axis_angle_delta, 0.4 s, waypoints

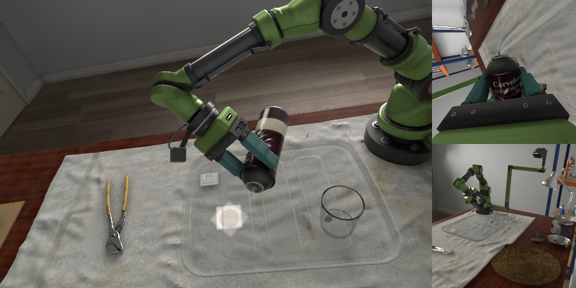R 389 198 203, -64 40 -66, 64 -20 -74, 64. Camera 397 540 615, 12 -71 -69, -98 1 -18

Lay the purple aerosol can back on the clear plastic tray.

position: 5.6 -2.3 -1.9; rotation: -0.20 -0.86 0.46 26.2; gripper: 5.4
